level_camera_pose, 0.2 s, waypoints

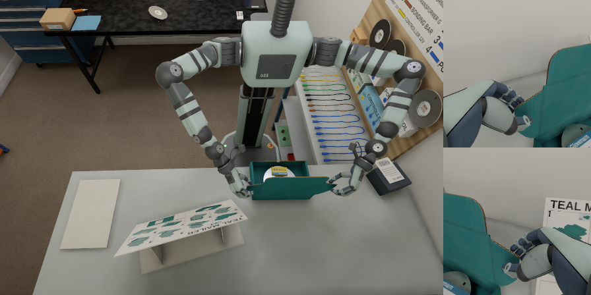R 110 826 304, 70 71 1, 1 1 -100, 22, tips 13 22 105, 17 57 106, 4 57 105, -10 57 102. L 426 827 311, -70 71 -2, -2 1 100, 22, tips 13 -22 104, 18 -56 105, 4 -56 105, -11 -57 102. Base. Camera 1874, 0 86 50, 100 0 0
R527707326570571501501501400022t500500500i500500500m500500500r500500500 L606707328430571498498501600022t500500500i500500500m500500500r500500500 B500500500

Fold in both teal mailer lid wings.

R529708326570571502502500400022i500499499 L604708328430571498498501600022t500501500i500499500r500499500 B500501500
